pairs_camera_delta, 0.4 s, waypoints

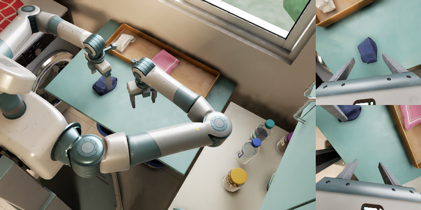R -64 -13 1378, -5 46 88, 95 -26 19, 81. L -270 -125 1489, -5 46 88, 68 66 -31, 109. Base. Camera 2205, 5 -47 -88

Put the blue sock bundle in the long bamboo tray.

R: position x=+0 y=+0 z=+0 | L: position x=+6 y=-7 z=+6 rotation rx=+0.6 ry=-6.1 rz=-11.5 | base forward=+0 left=+0 turn_left=+0.0
